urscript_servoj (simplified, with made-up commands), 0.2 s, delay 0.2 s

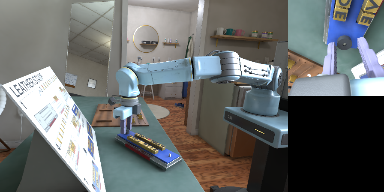R joints -29 81 -72 57 44 96 164, 735 64 47, 0 0 -100, 61 79 0, 35. Torso joints 525. Base. Camera 842 710 312, -24 -95 -21, -97 24 4
servoj([-0.5144, 1.4215, -1.2565, 1.0017, 0.7652, 1.6675, 2.8563])
rq_move(132)
set_torso([0.525])
set_base([0.000, 0.000, 0.0000])

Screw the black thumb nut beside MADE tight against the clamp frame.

servoj([-0.4328, 1.3734, -1.0846, 0.8873, 0.6187, 1.5989, 2.0632])
set_torso([0.526])
set_base([0.000, 0.000, -0.0003])
